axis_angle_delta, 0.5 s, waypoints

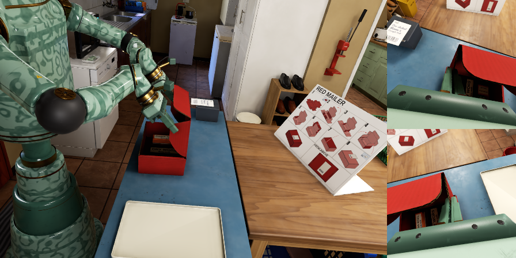R 524 -120 187, 66 -2 -75, -2 -100 1, 2. L 520 101 186, 66 4 -75, 6 -100 -1, 2. Base. Camera 522 -878 628, 8 86 -50, 99 -2 12

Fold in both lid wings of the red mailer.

right position: -2.9 0.3 -2.5; rotation: 0.02 -0.98 -0.21 16.8; gripper: 0.0
left position: -3.0 -0.6 -2.1; rotation: -0.01 -0.98 0.17 16.7; gripper: 0.0
base: 0.0 0.0 0.0
